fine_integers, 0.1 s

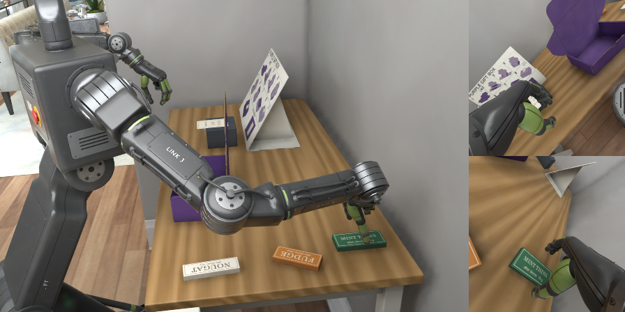R 503 -485 51, 21 -10 -97, 49 87 2, 83, tips 15 -2 125, 23 96 126, 7 96 126, -10 40 67, -21 39 59. L 358 291 206, 1 1 -100, -70 71 0, 26, tips 15 -27 124, 23 -67 125, 7 -68 126, -10 -40 66, -21 -38 59. Base. Camera -207 -1061 701, 48 75 -45, 82 -56 -6
50334,-48478,5124,7459,28122,-622,8325,1497,-237,12463,2338,9586,12569,658,9589,12560,-977,4043,6658,-2108,3882,5914,35839,29093,20625,-11937,28982,43,2569,1477,-2651,12417,2343,-6684,12541,667,-6757,12559,-952,-4037,6554,-2113,-3847,5912,0,0,0

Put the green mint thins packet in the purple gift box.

50331,-48443,2787,7479,28047,-641,7668,1497,163,12463,2338,9186,12569,658,9189,12560,-979,4047,6633,-2084,3879,5918,35840,29065,20634,-11931,28977,46,2532,1443,-2683,12409,2341,-6690,12540,670,-6763,12557,-958,-4064,6548,-2092,-3850,5919,-2,7,1
